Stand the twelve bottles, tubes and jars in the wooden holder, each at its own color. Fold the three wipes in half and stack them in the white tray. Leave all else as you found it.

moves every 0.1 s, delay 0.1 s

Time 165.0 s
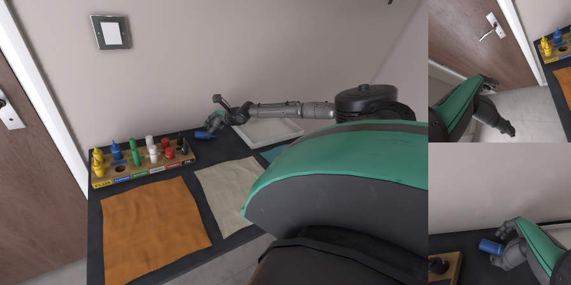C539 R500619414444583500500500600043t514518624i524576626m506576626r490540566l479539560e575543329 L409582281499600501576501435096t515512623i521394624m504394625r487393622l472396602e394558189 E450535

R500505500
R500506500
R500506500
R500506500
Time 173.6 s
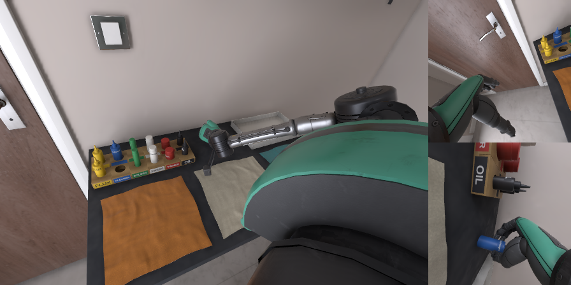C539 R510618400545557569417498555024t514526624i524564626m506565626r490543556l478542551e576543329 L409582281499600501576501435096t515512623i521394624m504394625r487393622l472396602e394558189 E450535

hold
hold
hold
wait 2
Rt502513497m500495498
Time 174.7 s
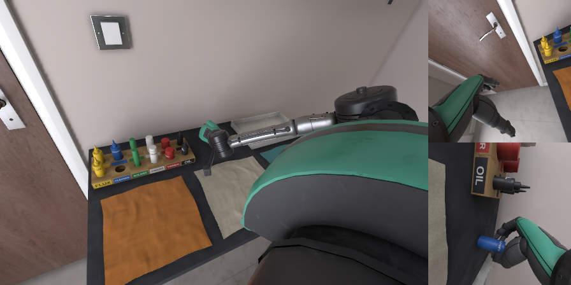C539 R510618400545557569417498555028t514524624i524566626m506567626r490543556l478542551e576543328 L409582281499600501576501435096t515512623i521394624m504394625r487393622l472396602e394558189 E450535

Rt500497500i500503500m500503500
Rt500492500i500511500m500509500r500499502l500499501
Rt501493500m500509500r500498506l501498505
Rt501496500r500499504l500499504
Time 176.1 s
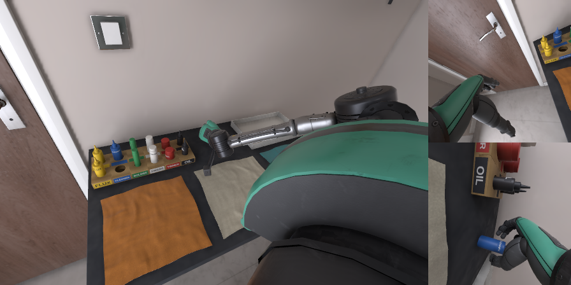C539 R510618400545557569417499555046t515516624i523577625m506578626r490540566l478539559e576543328 L409582281499600501576501435096t515512623i521394624m504394625r487393622l472396602e394558189 E450535

R500486501
R500481501
R501479501498502502500
R500481501495504505500
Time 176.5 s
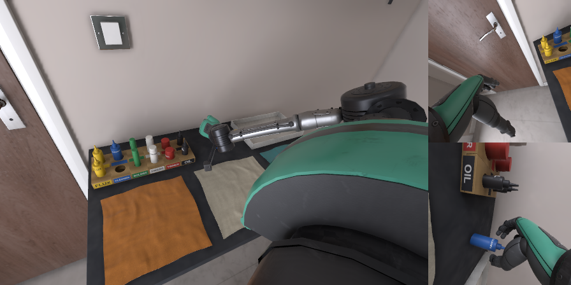C539 R510611400545558568417498556047t515516624i523577625m506578626r490540566l478539559e578539327 L409582281499600501576501435096t515512623i521394624m504394625r487393622l472396602e394558189 E450535

R501486502493506508500
R501492502492506509500
R501496502492506510500
R501497502492507510500
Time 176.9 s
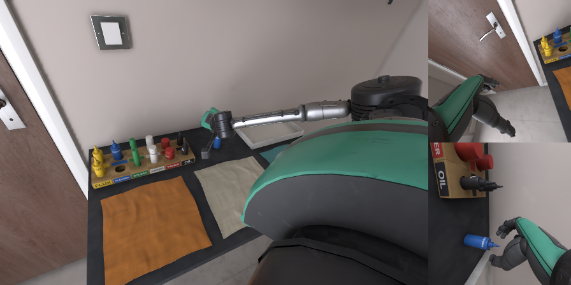C539 R510607401542570557423495563047t515516624i523577625m506578626r490540566l478539559e579536326 L409582281499600501576501435096t515512623i521394624m504394625r487393622l472396602e394558189 E450535

R501498501491507510500
R501498501491507510500
R501497502492506510500
R502497502492506509500
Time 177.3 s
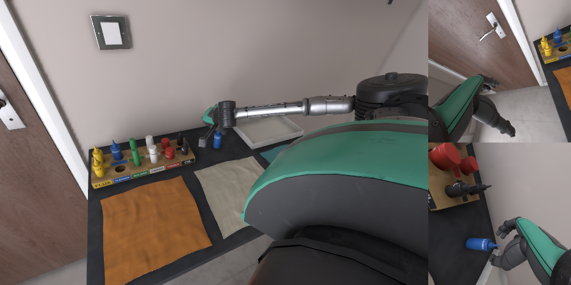C539 R510607401535584542431492572047t515516624i523577625m506578626r490540566l478539559e580535326 L409582281499600501576501435096t515512623i521394624m504394625r487393622l472396602e394558189 E450535

R502498502491506509500
R502498501491506509500
R502498502492507510500
R502498502492507510500
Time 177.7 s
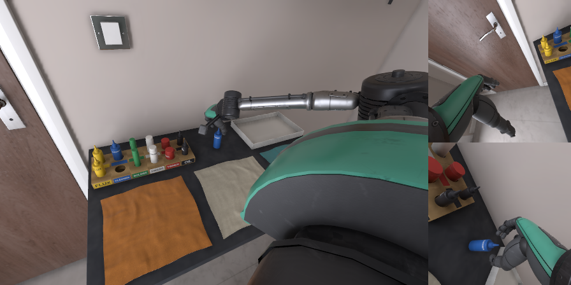C539 R511607401526592528439493579047t515516624i523577625m506578626r490540566l478539559e581534325 L409582281499600501576501435096t515512623i521394624m504394625r487393622l472396602e394558189 E450535

R502498502491506510500
R502497502491506509500
R502498502492507509500
R502499501492507510500
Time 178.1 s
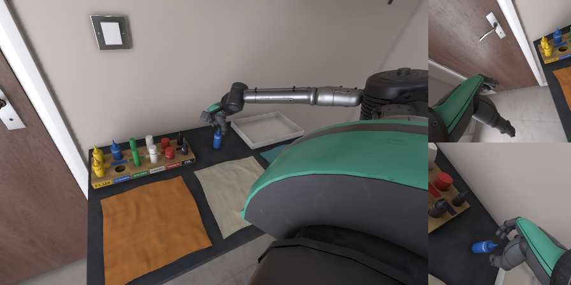C539 R511606401516597516447496584047t515516624i523577625m506578626r490540566l478539559e581533325 L409582281499600501576501435096t515512623i521394624m504394625r487393622l472396602e394558189 E450535

R502499501492506510500
R502498502492506510500
R502498502492506508500
R501499501494504506500
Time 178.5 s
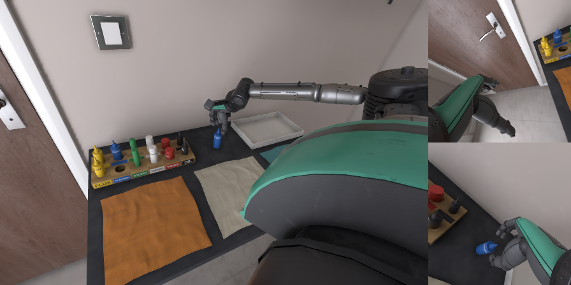C539 R511606402504600503455499589047t515516624i523577625m506578626r490540566l478539559e582532324 L409582281499600501576501435096t515512623i521394624m504394625r487393622l472396602e394558189 E450535

R500500500497502504500
hold
R501499500
hold
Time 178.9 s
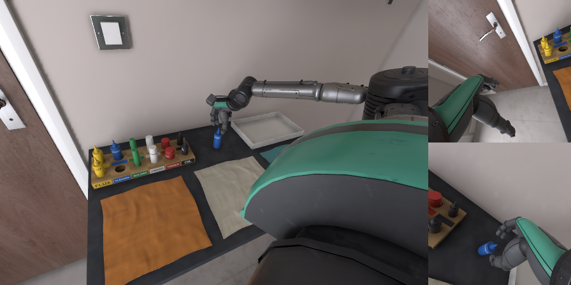C539 R511606402500600500457500590047t515516624i523577625m506578626r490540566l478539559e582532324 L409582281499600501576501435096t515512623i521394624m504394625r487393622l472396602e394558189 E450535

hold
R500501500m500499499
R500505499499500500500t500501500
R500509498t500506499i500498500m500497499r500500499l501501499
R500514499t500502500i500499500m500498500r500500501l501500500
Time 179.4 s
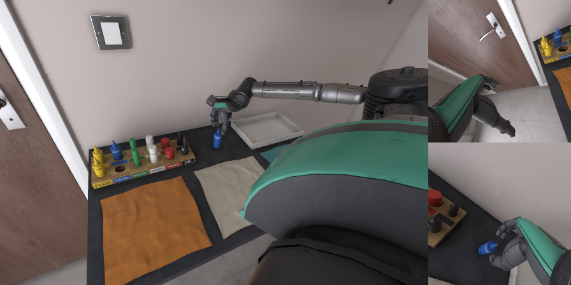C539 R511608401500600499457501590044t515518624i523577625m506576625r490540566l479539559e581533324 L409582281499600501576501435096t515512623i521394624m504394625r487393622l472396602e394558189 E450535

R500517499t500502500m500499500r500500501
R500516499t500506500i500497500m500497500r500500499l500500499
R500511500t500500501i501500500m501500500r500501500l500500501
R500506500t500505500i500497500m500497500r500500499l500501500
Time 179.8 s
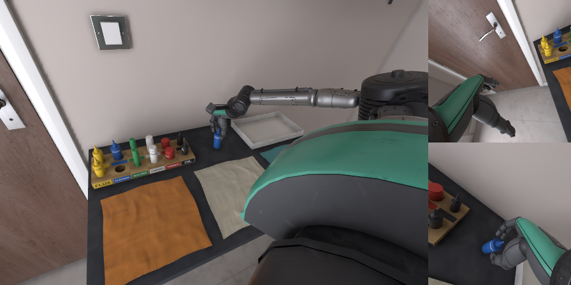C539 R511614401500600499456501590037t515522624i523575625m506573625r490540565l479539559e580534325 L409582281499600501576501435096t515512623i521394624m504394625r487393622l472396602e394558189 E450535

Rt500497500i500500501m500501500r500500501l500500501
hold
hold
Rt500505500i500494499m500496500
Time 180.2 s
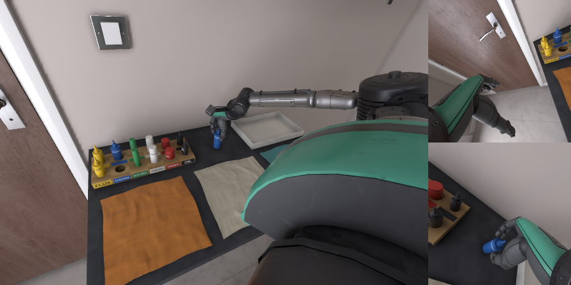C539 R511614401500600499457501590040t515520624i524575626m506574625r490540566l479539560e580535326 L409582281499600501576501435096t515512623i521394624m504394625r487393622l472396602e394558189 E450535

Rt500505500i500493499
Ri500493499
Rt500504500i500496500m500496500
Ri500496500m500496500
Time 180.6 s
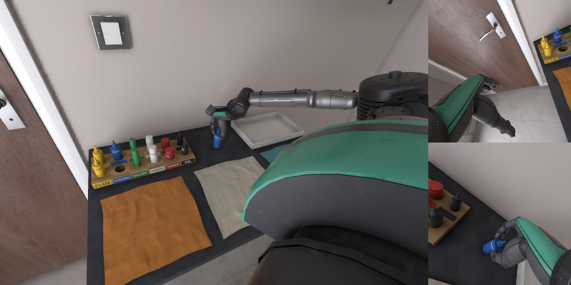C539 R511614401500600499457501590027t515526624i524567625m506569625r490540566l479539560e580535325 L409582281499600501576501435096t515512623i521394624m504394625r487393622l472396602e394558189 E450535

Rt500504500i500496500m500496500
Rt500499500i500501500m500496500
Rm500496500
Rt500505499i500498500m500499500
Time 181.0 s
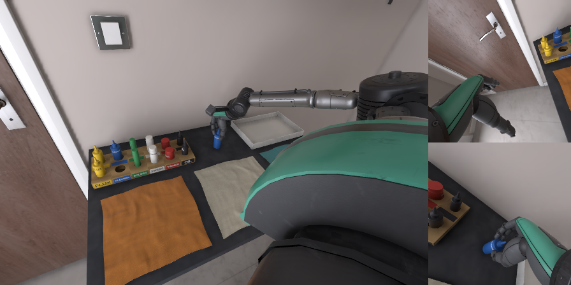C539 R511614401500600499457501590027t515524625i524567625m506565625r490540566l479539560e580535325 L409582281499600501576501435096t515512623i521394624m504394625r487393622l472396602e394558189 E450535

Rt501511498i499495499m500499499r500500497l501500498
Rt500508498i500496499m500500499l501500497
Rt500506499m500498499r500500497
Rt500507499i500496499m500497499r500500497l500500497
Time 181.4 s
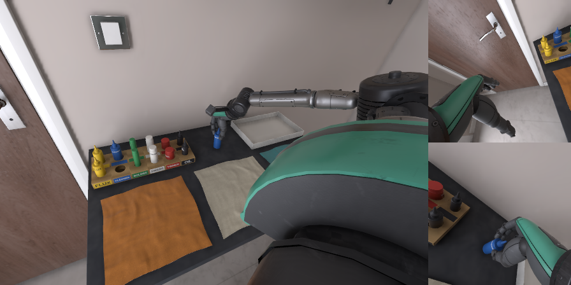C539 R511614401500600499457501590024t515527624i524566625m506567625r490540563l479539557e580535325 L409582281499600501576501435096t515512623i521394624m504394625r487393622l472396602e394558189 E450535

Rt501508499i499495499m500496499r500500497
Rt501508498r500500497l501501498
R501497499r500500497l501501498
R501493498l500501498
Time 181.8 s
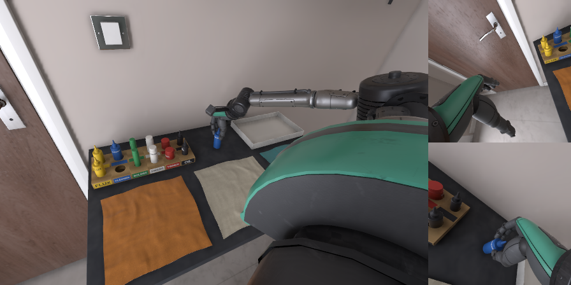C539 R512614401500600499457501590024t515527624i524566625m506566625r490540559l479540554e580534325 L409582281499600501576501435096t515512623i521394624m504394625r487393622l472396602e394558189 E450535

R502486496
R503477493r500501498l500501498
R505470490
R505467489
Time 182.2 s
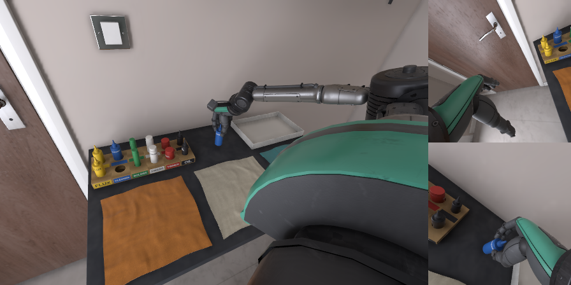C539 R513606398500600499457501590024t515527624i524566625m506566625r490541557l479541552e583530322 L409582281499600501576501435096t515512623i521394624m504394625r487393622l472396602e394558189 E450535

R505467489t501508498r499501499l500501499
R505467490t501509498m500496498e511489487
R505468489r500501499
R505467489i499495499r500502499
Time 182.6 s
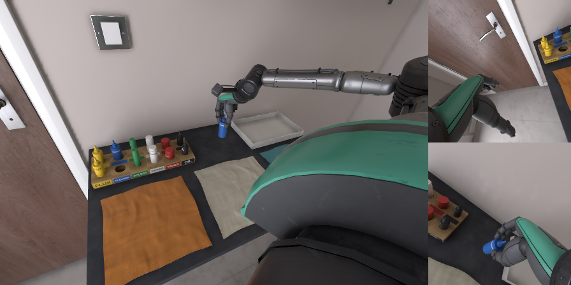C539 R515590393500600500456500590024t515527624i524566625m506566625r490542556l478542551e588524317 L409582281499600501576501436096t515512623i521394624m504394625r487393622l472396602e394558189 E450535

R501468488500501500500t501511498i499494499m500495499
R493472487500503501500
R483480486499505500500
R474490487499507500500i499494498
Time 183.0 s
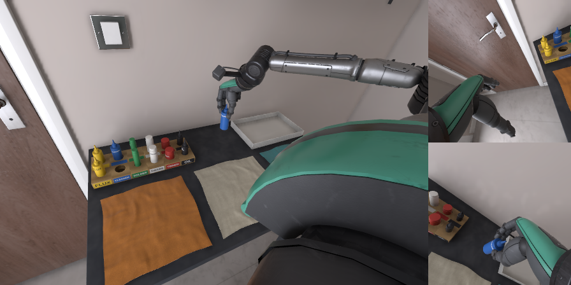C539 R512580388500600500460500592024t515528625i524565626m506566625r490543556l478542551e589521314 L409582281499600501576501435096t515512623i521394624m504394625r487393622l472396602e394558189 E450535

R468497487500508500500
R467500488500508500500
R467500488500508500500
R467500487500509500500
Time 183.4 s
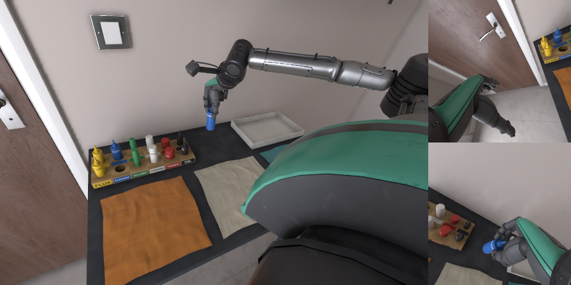C539 R499580383500600499471501596023t515527625i524565625m506566625r490543556l478542551e584528322 L409582281499600501576501435096t515512623i521394624m504394625r487393622l472396602e394558189 E450535

R467499487501509500500
R467500487500508499500
R467500488500508499500
R467500488500508500500
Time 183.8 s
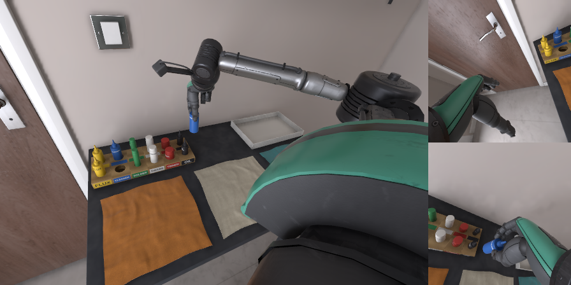C539 R486580378500600499484501599023t515527625i524565625m506566625r490543556l478542551e572540331 L409582281499600501576501435096t515512623i521394624m504394625r487393622l472396602e394558189 E450535

R468500487501508500500
R468500487500508500500e463521513
R468500487500509499500e459517512
R467499487501509499500
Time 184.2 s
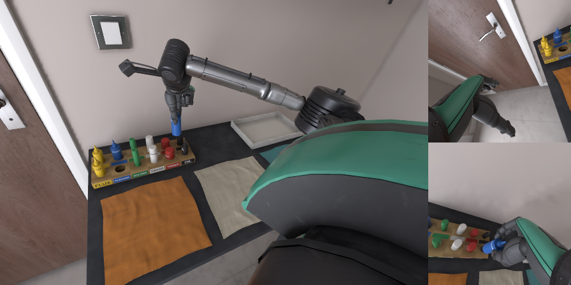C539 R472580373500600500496500600023t515527625i524565625m506566625r490543556l478542551e556549337 L409582281499600501576501435096t515512623i521394624m504394625r487393622l472396602e394558189 E450535

R467500487501508500500
R467500487500508500500
R468500487500508500500
R468499487500508500500
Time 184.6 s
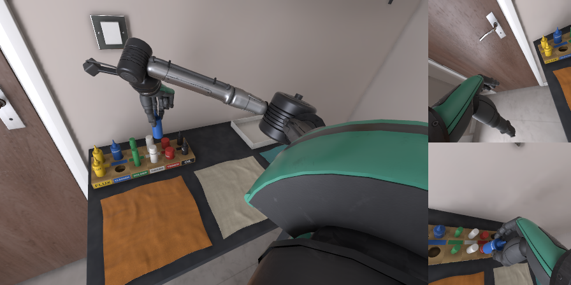C539 R458580367501600500509500600023t515527625i524565625m506566625r490543556l478542551e538555339 L409582281499600501576501436096t515512623i521394624m504394625r487393622l472396602e394558189 E450535

R468499488501509500500
R468500487501509500500t502511497m499494498e460496497
R468500487500508500500e464485498
R468499488500508500500e466478498
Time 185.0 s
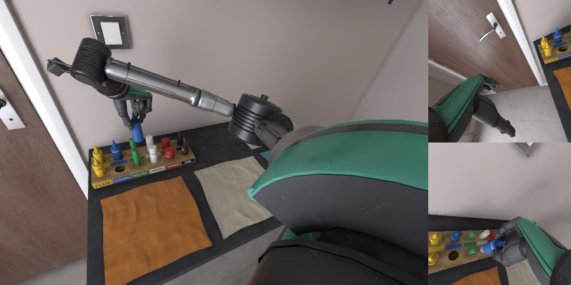C539 R444580362501600500521500598023t516527624i524565625m506566625r490543556l478542551e522554338 L409583281499600501576501435096t515512623i521394624m504394625r487393622l472396602e394558189 E450535

R469501488500508500500e465480496
R470504488501508500500e466487492
R475513491501507500500e473496491
R484523494
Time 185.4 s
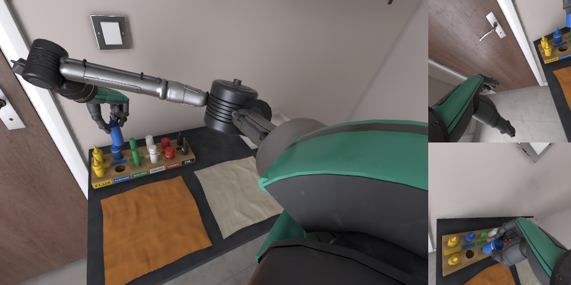C539 R431584357502600501533499594023t516527624i524565625m506565625r490543556l478542551e508548335 L409583281499600501576501436096t515512623i521394624m504394625r487393622l472396602e394558189 E450535

R493531497500502500500
R498533499
R500534500500500501500
R501532500
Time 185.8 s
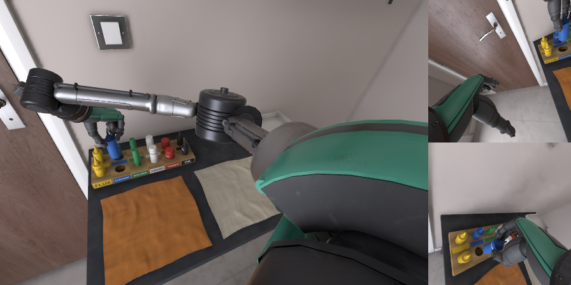C539 R430598357501600501534499594023t516527624i524565625m506565625r490543556l478542551e506553333 L409582281499600501576501435096t515512623i521394624m504394625r487393622l472396602e394558189 E450535

R501527500
R500518500t500511497
R500510499
hold
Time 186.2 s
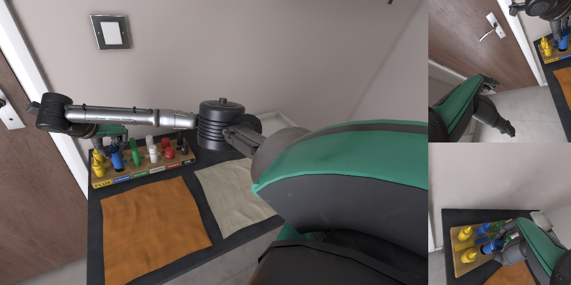C539 R430605357501600501534499594023t515527624i524565625m506565625r490543556l478542551e507557332 L409582281499600501576501435096t515512623i521394624m504394625r487393622l472396602e394558189 E450535

hold
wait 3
R500500501
R501502502499500500500
R501503501
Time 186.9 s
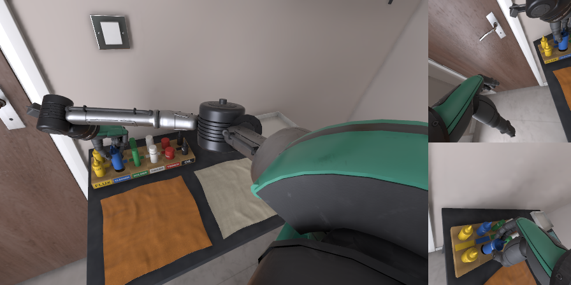C539 R430605357501600501534499594023t515527624i524565625m506565625r490543556l478542551e507557332 L409582281499600501576501435096t515512623i521394624m504394625r487393622l472396602e394558189 E450535

R501504501
R500505500
R500504500
R500504500
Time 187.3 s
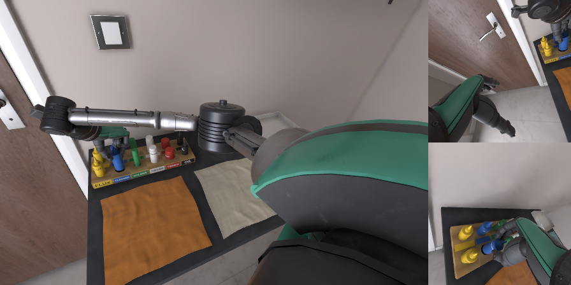C539 R430607357501600500534500594023t515527624i524565625m506565625r490543556l478542551e507558332 L409582281499600501576501435096t515512623i521394624m504394625r487393622l472396602e394558189 E450535

R500504500
R500505499
R500505499e499498500
R500505500
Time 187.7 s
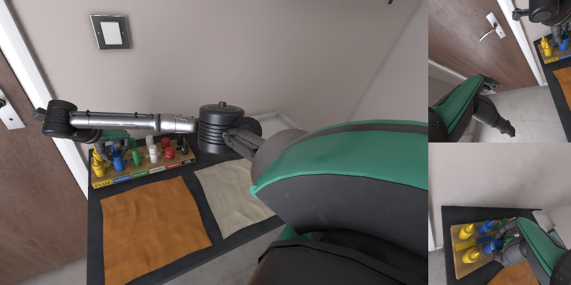C539 R430609357501600500534500594023t515527624i524565625m506565625r490543556l478542551e507559332 L409582281499600501576501435096t515512623i521394624m504394625r487393622l472396602e394558189 E450535

R500504500t499511498
R501506499
R500505500t499509498i500496499m501496498
R500505500t500508498
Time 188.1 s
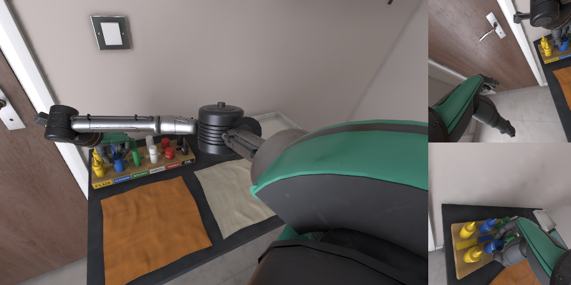C539 R430612357501600500534500594023t514527625i524565625m506566625r490543556l478542551e507559332 L409583281499600501576501435096t515512623i521394624m504394625r487393622l472396602e394558189 E450535

R500505500t501508498
R501504500
R500499500t501509498
hold
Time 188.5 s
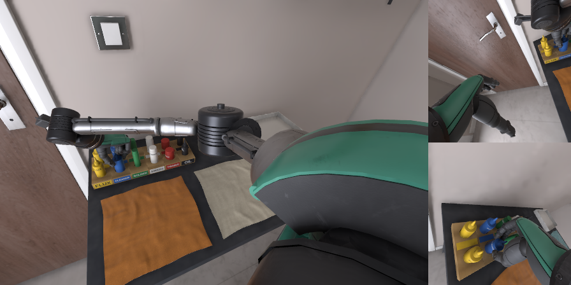C539 R430613358501600500534500594023t514527624i524565625m507566625r490543556l478542551e507559332 L409583281499600501576501435096t515512623i521394624m504394625r487393622l472396602e394558189 E450535

Rt501509498
Rt502509498
hold
hold
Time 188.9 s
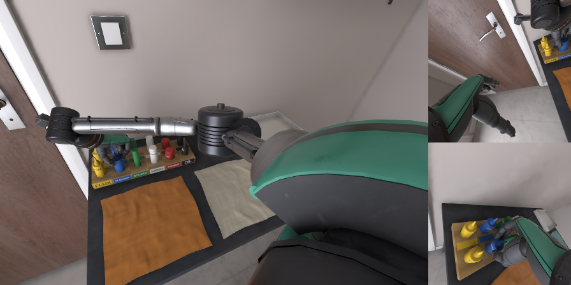C539 R430612357501600500534500594024t515527624i524565625m507566625r490543556l478542551e507559331 L409583281499600501576501436096t515512623i521394624m504394625r487393622l472396602e394558189 E450535

Rt500505499i499498499m500498499
Rt499500500i500499500m500500501
Rt499499500i500501500m500501500
Rt500498500i500502500m500502500
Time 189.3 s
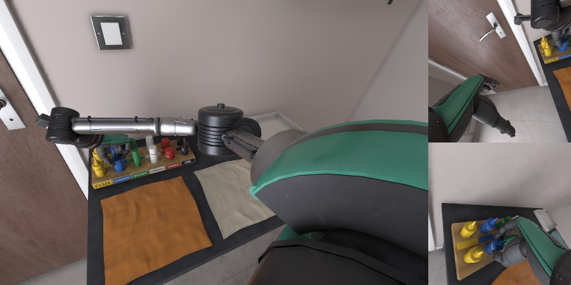C539 R430612357501600500534500594026t514526625i524566625m507567625r490543556l478542551e507559331 L409583281499600501576501435096t515512623i521394624m504394625r487393622l472396602e394558189 E450535

R501500499t500498500i500502500
Rt500497500i500503500m500503500
Rt500496500i500505500m500504500r500498503l500499503
Rt501497500r500497504
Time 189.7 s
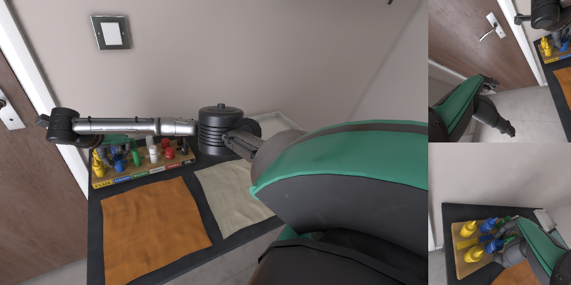C539 R430612357501600500534500594031t514524625i524569625m507570625r490543556l478542551e507559331 L409583281499600501576501435096t515512623i521394624m504394625r487393622l472396602e394558189 E450535

Rr500498507l501498506
Rl500499503
Rr500499503l500500503
Rr500500502l500500502
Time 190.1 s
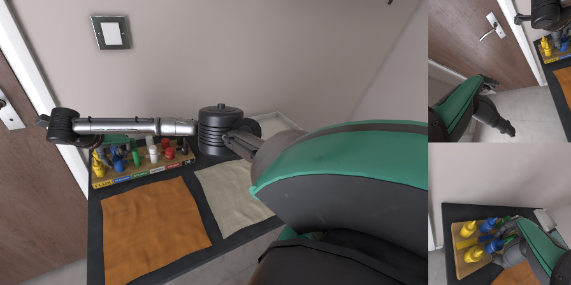C539 R430612357501600500534500594036t515521625i524572625m507572625r490540564l478540557e507559331 L409583281499600501576501435096t515512623i521394624m504394625r487393622l472396602e394558189 E450535

Rr500500502
Rr500500502
Rl500500501
R500497500r500500501
R500492500 L501500500
R500484500l501499501 L502500501
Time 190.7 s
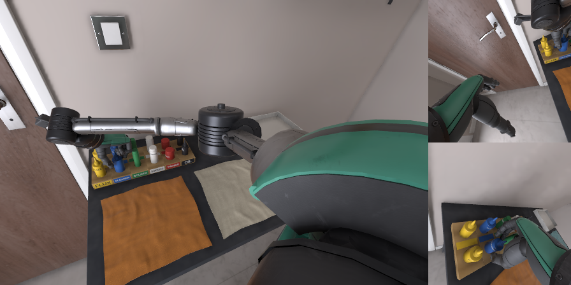C539 R430612357501600500534500594036t515521625i524572625m507572625r490540566l478540559e507559332 L409583281499600501576501436096t515512623i521394624m504394625r487393622l472396602e394558189 E450535

R500475500 L504501502
R500469500 L506501503500499500500
R500466500 L507501504
R502466500499498499500 L508501505500499500500
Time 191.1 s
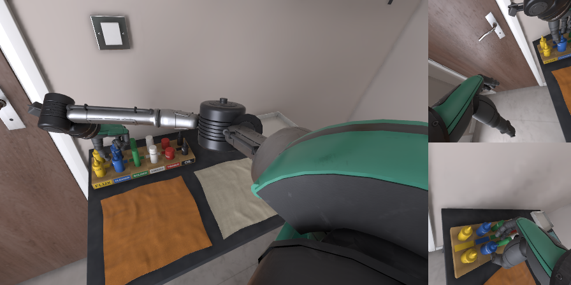C539 R430601357501600500534500594036t515521625i524572625m507572625r490540566l479539560e507555333 L411583282499600501577501436096t515512623i521394624m504394625r487393622l472396602e394559191 E450535

R505467500499495499500 L510502505500499500500
R509475501500491500500e515487509 L512503506500499500500
R513487501500487500500 L512503506500499500500
R516496501500485500500 L512503507500499500500
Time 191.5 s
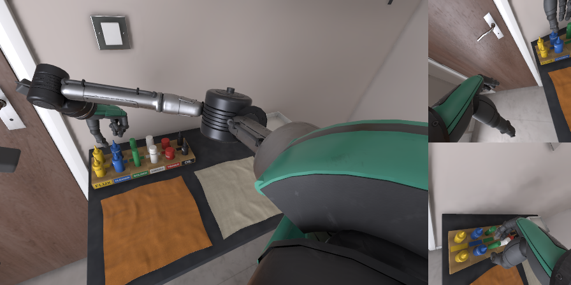C539 R434589358501600500522500598036t515521625i524572625m507572625r490540566l479539560e513550336 L416584285500600501578501437096t515512623i521394624m504394625r487393622l472396602e396560196 E450535

R517501500499484500500 L512503507500498500500
R516501501499484500500 L512503506
R516500501500484500500 L512503506500499500500
R516500501500484501500 L512503506500499500500
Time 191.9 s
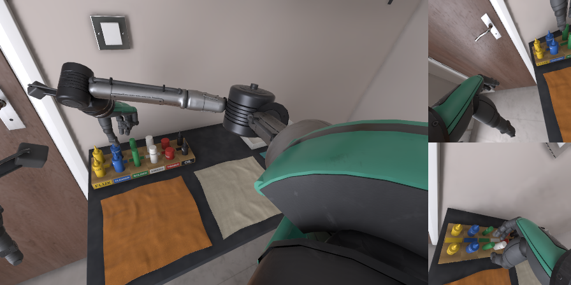C539 R440589358502600500498500600036t515521625i524572625m507572625r490540566l479539560e525550339 L421586288499600501579501439096t515512623i521394624m504394625r487393622l472396602e397561201 E450535

R517501501499484501500 L512502507500499500500
R517501501499484500500 L512502507500499500500
R517501501500484500500 L512503507500499500500
R516501501500484500500 L512503506500498500500
